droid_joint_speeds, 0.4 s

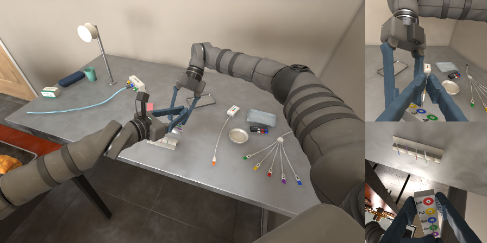R joints 80 40 -87 59 -91 120 0, 555 -223 135, -42 59 -68, -47 -79 -39, 33. L joints 63 17 -82 101 -153 24 -152, 524 -231 191, 33 -91 -23, -94 -34 1, 1. Camera 94 -34 610, 65 -30 -70, -42 -91 0

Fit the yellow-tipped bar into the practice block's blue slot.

[0.00, 0.00, 0.00, 0.00, 0.00, 0.00, 0.00, 1.00, -0.01, 0.01, 0.00, 0.00, -0.01, -0.02, 0.00, 0.99]
